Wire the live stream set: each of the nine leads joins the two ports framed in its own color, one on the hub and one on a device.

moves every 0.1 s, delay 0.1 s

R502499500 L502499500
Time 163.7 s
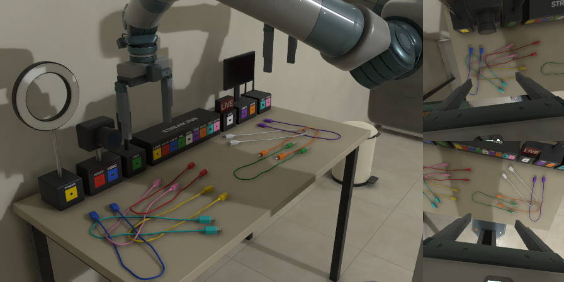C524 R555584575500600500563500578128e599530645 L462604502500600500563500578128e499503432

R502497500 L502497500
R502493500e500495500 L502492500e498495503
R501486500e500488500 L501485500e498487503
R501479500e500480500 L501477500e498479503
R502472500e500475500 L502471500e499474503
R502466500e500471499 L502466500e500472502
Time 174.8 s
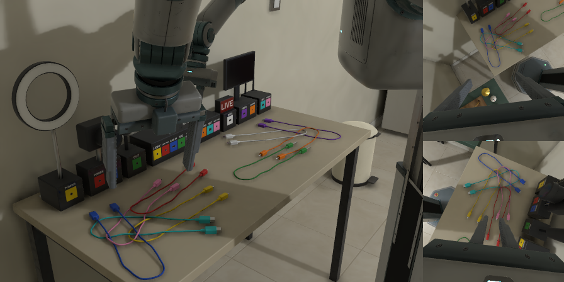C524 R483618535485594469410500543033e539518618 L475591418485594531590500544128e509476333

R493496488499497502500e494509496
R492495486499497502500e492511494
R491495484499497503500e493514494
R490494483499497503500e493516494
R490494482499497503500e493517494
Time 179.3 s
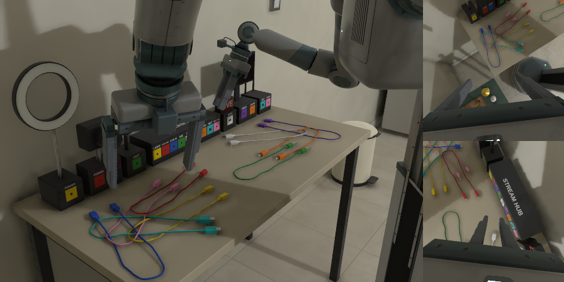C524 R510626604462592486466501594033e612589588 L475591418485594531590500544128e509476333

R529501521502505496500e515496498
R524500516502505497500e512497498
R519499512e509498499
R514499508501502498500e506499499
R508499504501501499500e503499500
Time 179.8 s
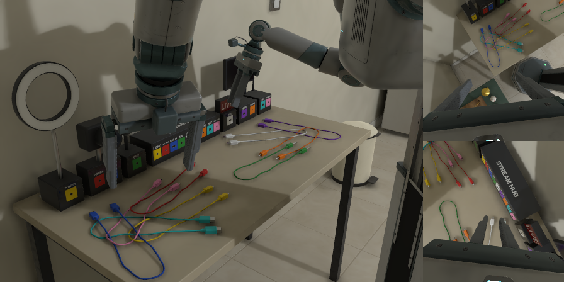C524 R521627613466594490474500597033e619587587 L475591418485594531590500544128e509476333

hold
hold
hold
R501508500
R501519500
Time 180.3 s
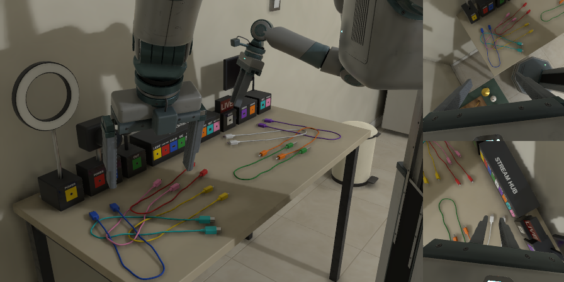C524 R523627614467594491475500597033e620587587 L475591418485594531590500544128e509476333

R502534500
R501544500
R501549499
R501548499e496514483
R501540499
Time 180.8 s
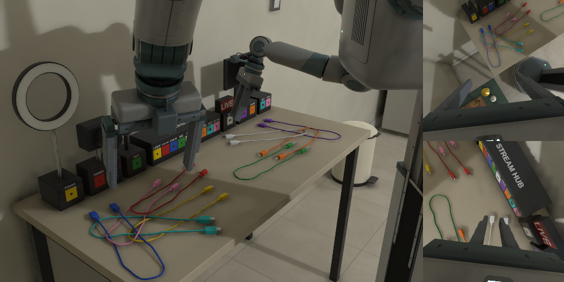C524 R523643614467594491475500597033e621590583 L475591418485594531590500544128e509476333

R501530499
R501517500
R501508500
hold
hold
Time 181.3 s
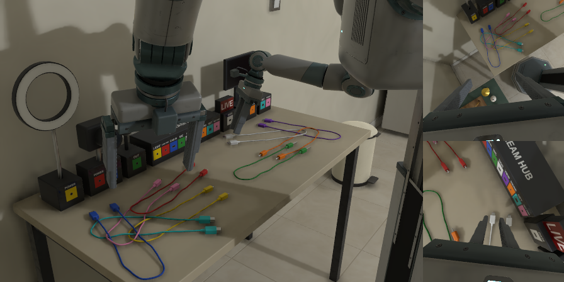C524 R523653614467594491475500597033e620594578 L475591418485594531590500544128e509476333

hold
R501506499
R501514499500499500500
R500521498
R500523499
R500520499
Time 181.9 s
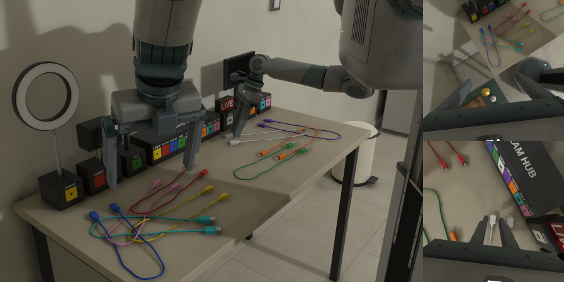C524 R523657614467594491474500597033e619594578 L475591418485594531590500544128e509476333

R501516499
R501510500
R501505500
hold
hold
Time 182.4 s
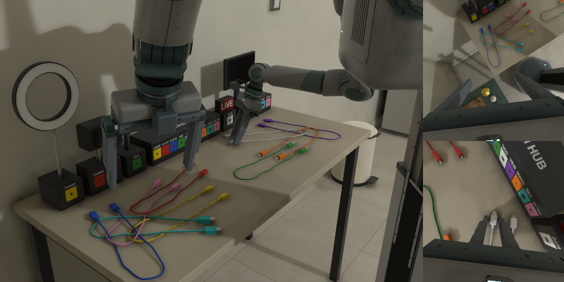C524 R523664614467594491474500597033e618596576 L475591418485594531590500544128e509476333

R501499500500500500467
hold
hold
hold
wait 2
R500490499
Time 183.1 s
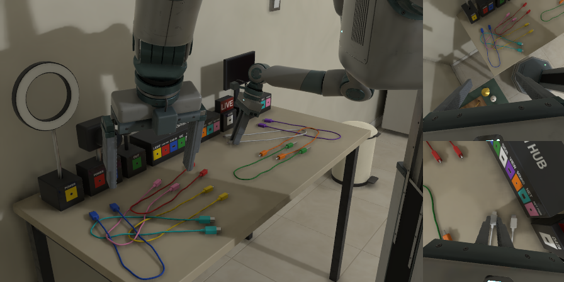C524 R523664614467594491474500597018e618596576 L475591418485594531590500544128e509476333

R499480498
R494467495500505500500e498500501
R487461490500511500500e493505496
R475464482500523500500e482516482
R465472476500533501500e469526470
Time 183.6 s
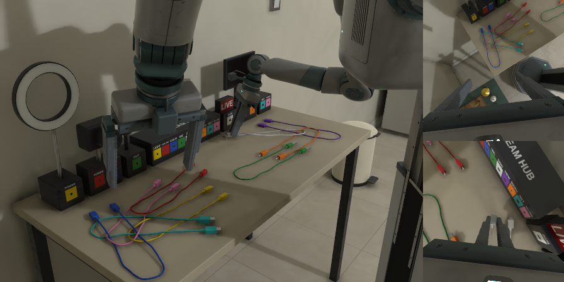C524 R521654612467594494481500598018e618596576 L475591418485594531590500544128e509476333

R459483471500540501500e458534457
R457490471500543501500e449535449
R456496472500544501500
R456501474500542501500
R457508479500535501500
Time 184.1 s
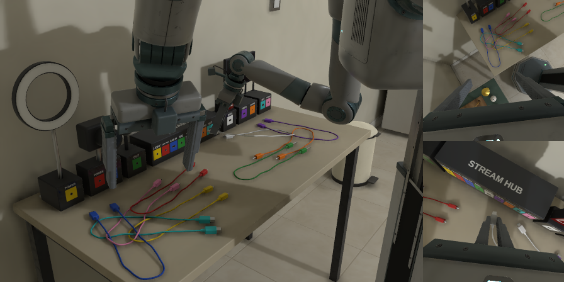C524 R505649602467594511532500595018e601608559 L475591418485594531590500544128e509476333

R461514486500527501500
R471518494500516500500
R481517501
R491512503
hold
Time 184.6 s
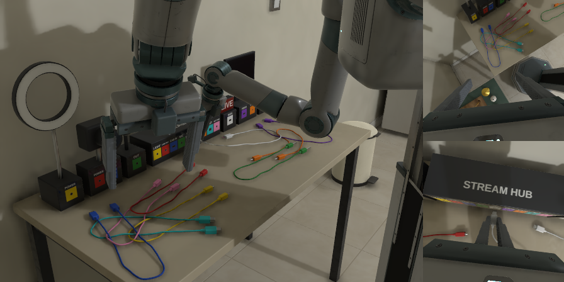C524 R489655597473594522564500577018e582613546 L475591417485594531590500544128e509476333

hold
hold
hold
R500499501
R498499503501501501500
R497499504
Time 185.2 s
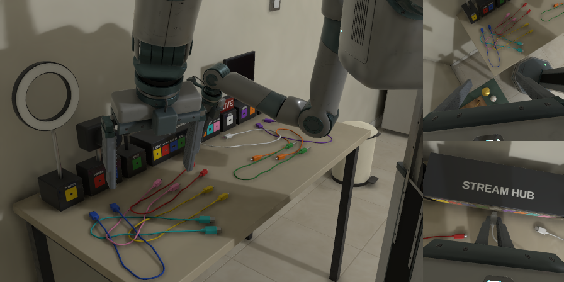C524 R489656598473594522564500577018e581613546 L475591418485594531590500544128e509476333

R496500504
R496499504500500500500
R495499505
R495499505
R495499505
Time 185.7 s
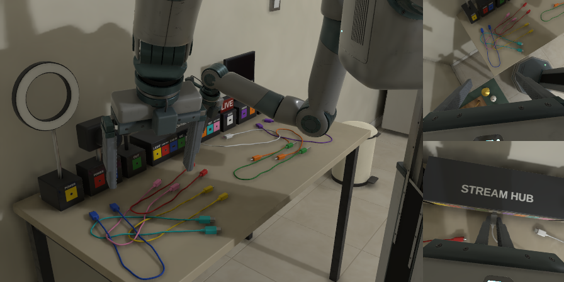C524 R487656599473594523565500576018e579613547 L475591417485594531590500544128e509476333

R494499506
R492499507
R491499508
R490499509
R489499510
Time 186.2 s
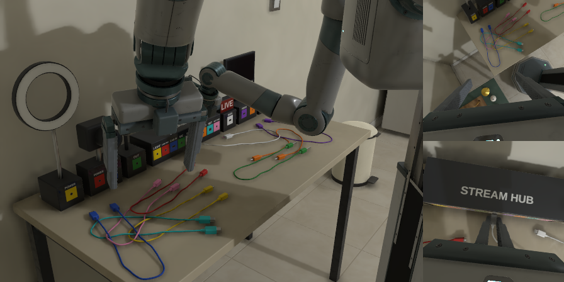C524 R486656600475594522565500576018e577612548 L476591417485594531590500544128e509476333

R489499511
R489499510
R487499512
R500501502500500500500
hold
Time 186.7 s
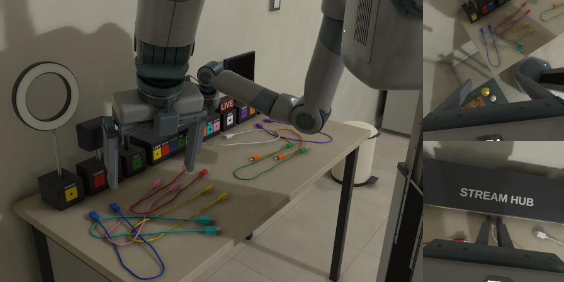C524 R486656600476595521565500576018e575612549 L476591417485594531590500544128e509476333

hold
hold
hold
hold
R499500501500500501510
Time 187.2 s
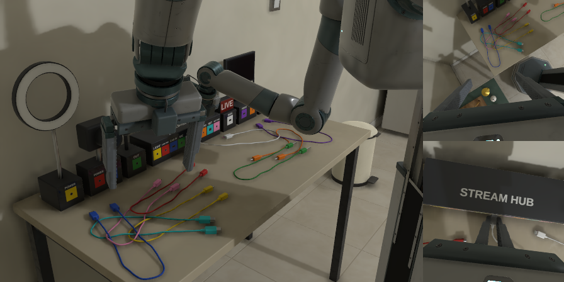C524 R486656600476595521565499576018e576612549 L475591417485594531590500544128e509476333

R500499501500500501509
R502495500
R505490498
R507483496
R509477495500499500506
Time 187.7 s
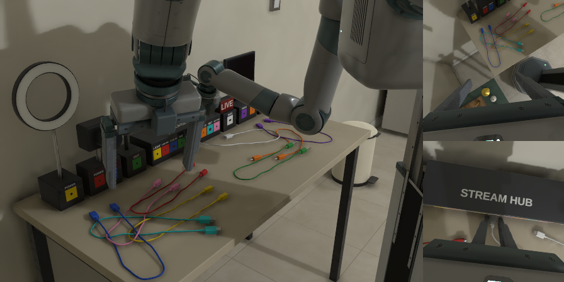C524 R486654600475595521565500576027e576612549 L475591418485594531590500544128e509476333

R517474497501495499500
R527475501502488499500
R539482506504477499500
R547490512506466499500
R549497517508459499500
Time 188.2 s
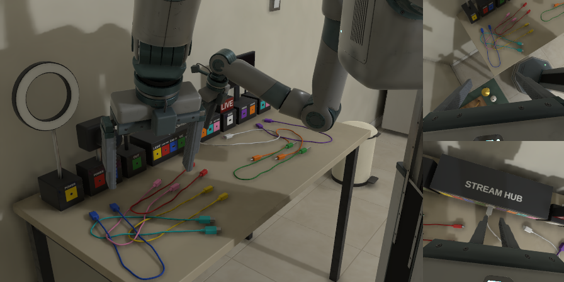C524 R494646600473594520555497583033e585611553 L475591417485594531590500544128e509476333

R546500522509455500500
R539502527508454501500
R533502533508454503500e559459549
R526502539507454504500e545456550
R520503544507456505500
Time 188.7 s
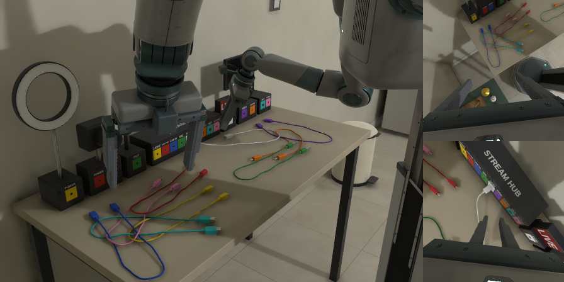C524 R513646611462592510489485598033e615599572 L475591418485594531590500544128e509476333

R515505545506460505500
R512509542505467504500
R508513532504478503500
R505515519502488502500
R503512508
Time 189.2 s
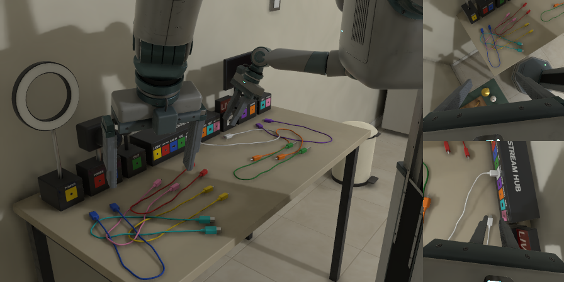C524 R519650628456589495445477580033e623583590 L475591418485594531590500544128e509476333

hold
hold
hold
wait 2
R501506499
R501514498
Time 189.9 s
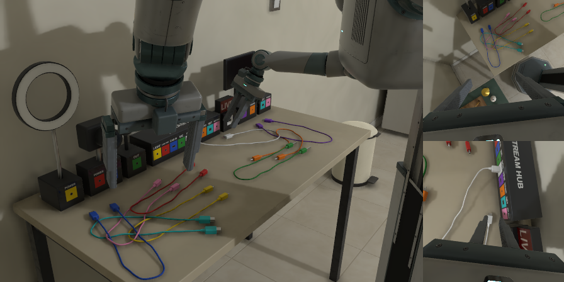C524 R519652629455589495443476579033e623583590 L475591418485594531590500544128e509476333

R501521498
R500523498501499500500
R501520499
R501516499
R501510499500500500500
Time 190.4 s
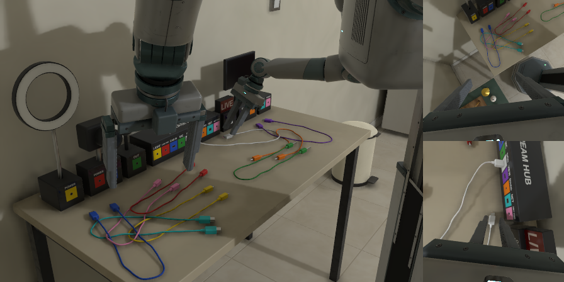C524 R519660629455589495443476578033e621585589 L475591418485594531590500544128e509476333

R501506499
hold
hold
R501500500500500500467
hold
